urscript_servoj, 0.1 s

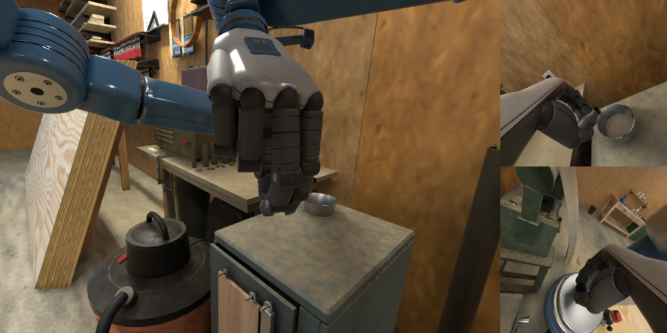R joints 75 46 -101 132 101 -95 -113, 342 -208 233, -1 0 -100, -94 -35 0, 16, tips 21 44 177, 33 82 178, 8 81 178, -15 61 79, -31 59 72. L joints 52 -9 -75 48 8 -31 51, 848 -321 92, 27 -20 -94, -81 49 -33, 31, tips 21 -41 177, 34 -94 179, 8 -92 177, -15 -61 80, -31 -59 72. Torso joints 399. Camera 53 -195 345, 96 5 -26, 6 -100 3
servoj([1.3019, 0.8034, -1.7695, 2.3025, 1.7625, -1.6635, -1.9663]) # right
rq_move(224) # right
set_thumb([0.021, 0.044, 0.177]) # right
set_index([0.033, 0.082, 0.178]) # right
set_middle([0.008, 0.081, 0.178]) # right
set_ring([-0.015, 0.061, 0.079]) # right
set_little([-0.031, 0.059, 0.072]) # right
servoj([0.9030, -0.1631, -1.3069, 0.8429, 0.1418, -0.5483, 0.8895]) # left
rq_move(197) # left
set_thumb([0.021, -0.041, 0.177]) # left
set_index([0.034, -0.094, 0.179]) # left
set_middle([0.008, -0.092, 0.177]) # left
set_ring([-0.015, -0.061, 0.080]) # left
set_little([-0.031, -0.059, 0.072]) # left
set_torso([0.399])

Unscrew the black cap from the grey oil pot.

rq_move(253) # right
set_thumb([0.024, 0.067, 0.170]) # right
set_index([0.031, 0.068, 0.173]) # right
set_middle([0.008, 0.071, 0.173]) # right
set_ring([-0.015, 0.062, 0.078]) # right
set_little([-0.030, 0.059, 0.072]) # right
servoj([0.9362, -0.1765, -1.4058, 0.8418, 0.0658, -0.5995, 0.9798]) # left
rq_move(225) # left
set_thumb([0.024, -0.074, 0.166]) # left
set_index([0.031, -0.076, 0.173]) # left
set_middle([0.008, -0.079, 0.172]) # left
set_ring([-0.015, -0.062, 0.079]) # left
